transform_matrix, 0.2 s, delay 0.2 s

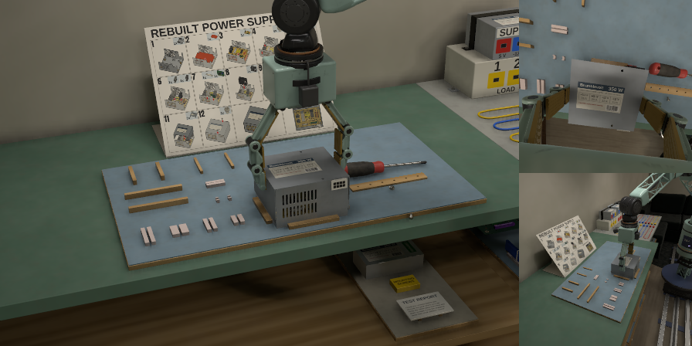R 1041 50 80, 0 0 -100, -87 -49 0, 149. Base. Camera 802 1435 816, 20 -86 -46, -98 -21 -3
matrix: 0.488 -0.873 -0.003 1.041 -0.873 -0.488 0.000 0.050 -0.002 0.003 -1.000 0.080; gripper: 0.149
base: 0.000 0.000 0.000

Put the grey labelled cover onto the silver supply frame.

gripper: 0.164
